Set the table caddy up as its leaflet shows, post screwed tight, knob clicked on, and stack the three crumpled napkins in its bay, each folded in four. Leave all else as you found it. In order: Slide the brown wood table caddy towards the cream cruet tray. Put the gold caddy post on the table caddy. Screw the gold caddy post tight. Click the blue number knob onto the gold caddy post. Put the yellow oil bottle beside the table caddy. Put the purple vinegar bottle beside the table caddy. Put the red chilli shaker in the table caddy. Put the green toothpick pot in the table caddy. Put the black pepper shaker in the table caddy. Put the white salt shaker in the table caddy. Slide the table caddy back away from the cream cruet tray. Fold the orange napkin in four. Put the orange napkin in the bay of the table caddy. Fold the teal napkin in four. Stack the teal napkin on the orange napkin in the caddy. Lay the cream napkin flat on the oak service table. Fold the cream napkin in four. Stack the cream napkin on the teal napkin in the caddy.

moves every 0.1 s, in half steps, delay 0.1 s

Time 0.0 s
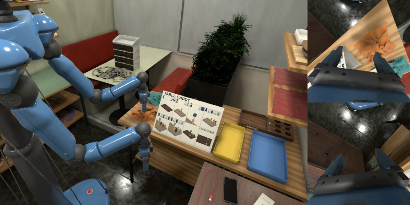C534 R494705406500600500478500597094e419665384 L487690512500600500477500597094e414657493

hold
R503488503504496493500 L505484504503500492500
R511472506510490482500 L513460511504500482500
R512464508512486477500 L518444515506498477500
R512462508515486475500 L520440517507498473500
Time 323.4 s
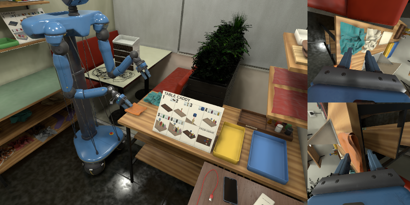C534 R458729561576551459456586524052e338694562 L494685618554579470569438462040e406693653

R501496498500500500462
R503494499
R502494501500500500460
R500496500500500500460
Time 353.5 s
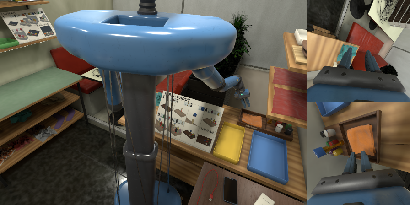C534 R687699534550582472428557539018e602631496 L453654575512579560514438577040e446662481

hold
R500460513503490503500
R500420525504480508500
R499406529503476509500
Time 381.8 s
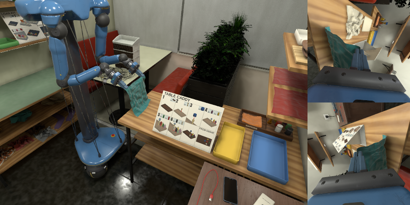C534 R455669541575552459454585525002e337662551 L484669593575553459546415475002e380659665

R460456442 L461454447
R458462437 L460462442498500499500
R457468435496502499500 L459470440
R455476432497502497500 L458478437499500497500
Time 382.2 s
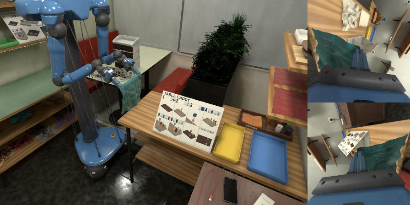C534 R445658527575551459455586525002e327660555 L474658580576551459545414476002e390661664

R458482437 L461484440
R473490461 L475490462
R490496486
hold
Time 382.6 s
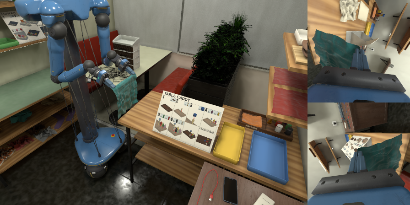C534 R438655517576550458456587524002e324659561 L467655570576550459544413477002e395662659

hold
hold
hold
hold
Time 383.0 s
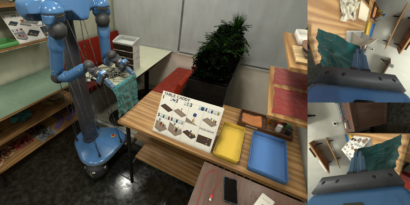C534 R438655517576550458456587524002e324659561 L467655570576550459544413477002e395662659

hold
hold
hold
hold
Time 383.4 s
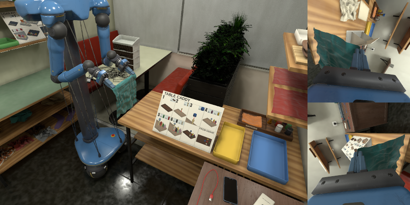C534 R438655516576550458456587524002e324659561 L467655569576550459544413476002e395662659

hold
hold
hold
hold
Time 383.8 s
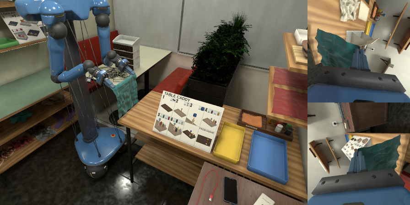C534 R438655517576550458456587524002e324659561 L467655570576550459544413477002e395662659

hold
hold
hold
hold
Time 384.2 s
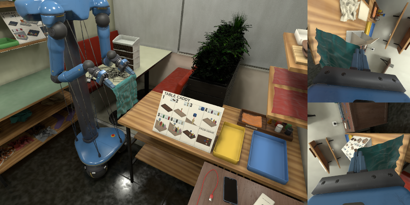C534 R438655517576550458456587524002e324659561 L467655570576550459544413477002e395662659

hold
hold
hold
hold
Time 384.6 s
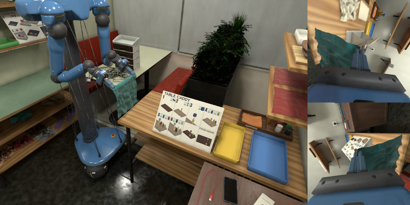C534 R438655517576550458456587524002e324659561 L467655570576550459544413477002e395662659

hold
hold
hold
hold
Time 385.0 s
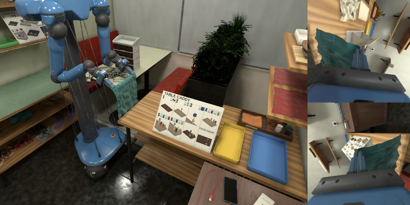C534 R438655517576550458456587524002e324659561 L467655570576550459544413477002e395662659

hold
hold
hold
R497502501 L499504504
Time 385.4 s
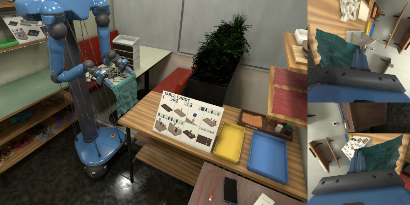C534 R438655517576550458456587524002e324659561 L467655570576550459544413477002e395662659

R477512511501500503500 L480512516501500503500
R456522523502500507500 L459522528504500506500
R451534528506500513500 L452534530508500513500
R454546525511502518500 L457548528511500518500
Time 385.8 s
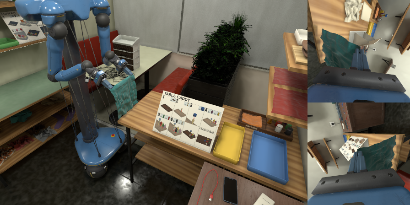C534 R432659520574553459453585525002e318657562 L461658573574553460547415475002e394662664

R470554515514502526500 L473556518515500524500
R487558506515500530500 L489560509518500529500
R501554498517500531500 L501556503519500532500
R506548494519502532500 L509546497518500534500
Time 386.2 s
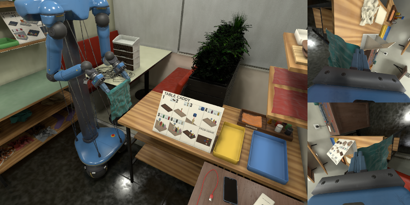C534 R427671523560572467437569535002e319657562 L456671576561572467564431465002e394662663

R521534488517500531500 L522534491517500531500
R534524480515500530500 L535524482516500529500
R544518475514500526500 L546520477514500526500
R550516470512500521500 L551518473512500521500
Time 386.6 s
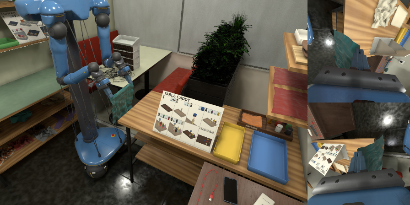C534 R432677520545586475425552541002e335662558 L462677573545586475575449459002e398663651

R553516469507500517500 L554516472509500516500
R552516471506500513500 L553516474507500511500
R549518472505502510500 L551518475506500508500
R548520472504502508500 L549522474504500508500
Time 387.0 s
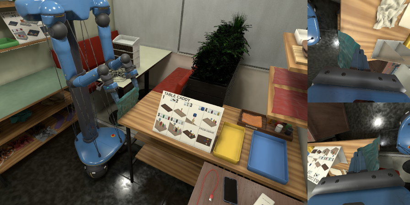C534 R444681513535592481419540544002e355663552 L473681567535592481581460456002e408662637

R548526472503500505500 L549526474503500505500
R547532474 L549532474
R547536474499500502500 L546538475502500501500
R544540475 L544540477501500503500
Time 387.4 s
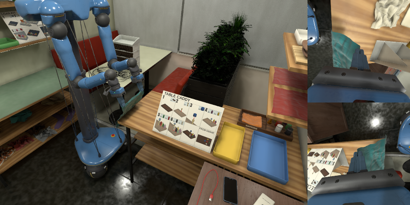C534 R455687508531593483418536545002e366661547 L484687561531593483582464455002e416659629

R542540476499500502500 L544540477
R540542475 L543542479500500500500
R539544477500502500500 L541546480
R539546479500502500500 L539546479
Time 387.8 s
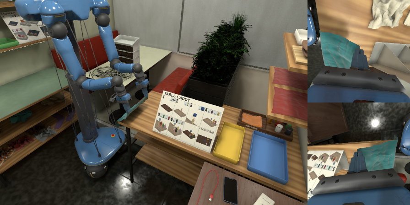C534 R464696502530594483417534545002e374659543 L493696556530594484582466455002e422656624

R537548479 L539548479
R537548479 L539548479
R539546477 L541546480
R542542476 L543542479
